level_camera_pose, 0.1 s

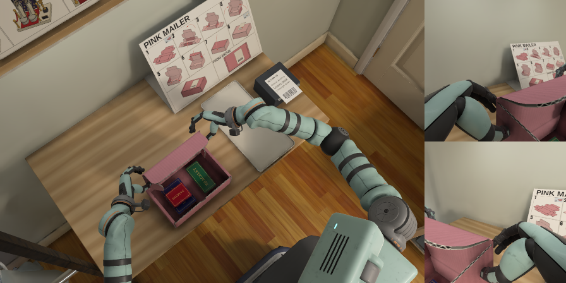R -45 1181 488, -53 71 -47, -72 -8 69, 32, tips 9 17 104, 18 62 106, 3 61 105. L -201 1181 353, 54 71 45, 58 8 -81, 31, tips 9 -17 104, 18 -61 105, 4 -61 105. Base. Camera 2222, 0 93 37, 100 0 0
R489795372447571453428492569032t500500500i500500500m500500500 L450795338554571545558508419031t500500500i500500500m500500500 B500500500

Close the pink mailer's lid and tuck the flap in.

R486796370448571453428493569033t504499501 L452796340554571545557508418033t504501501i500501500
